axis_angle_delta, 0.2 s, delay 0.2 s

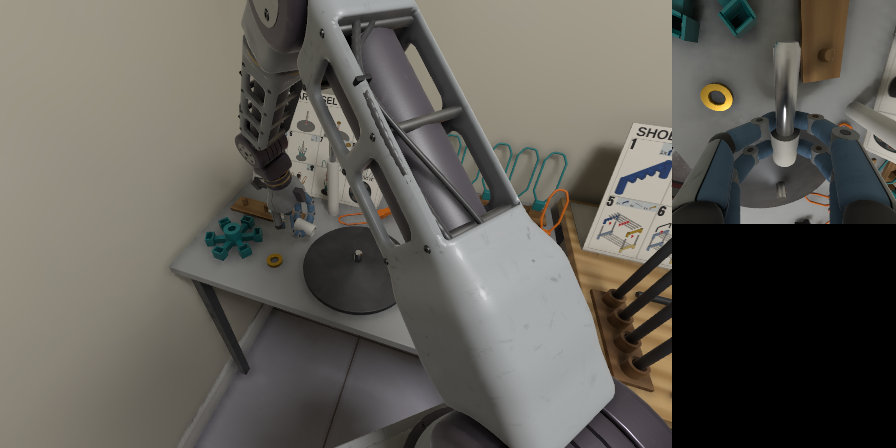R 878 64 33, 3 -22 -97, 69 -70 18, 7, tips 19 -10 144, 18 13 145, -18 20 145, -18 -19 145. Base. Head -19 44. Camera 301 164 593, 68 -23 -69, -32 -95 0

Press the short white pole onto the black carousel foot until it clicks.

position: -2.5 -2.4 2.5; rotation: 0.29 -0.72 0.63 18.1; gripper: 0.0; thumb: -0.1 3.1 -2.0; index: 0.0 -4.4 -3.1; middle: 0.0 -4.8 -3.3; ring: 0.0 4.6 -3.1
base: 0.0 0.0 0.0
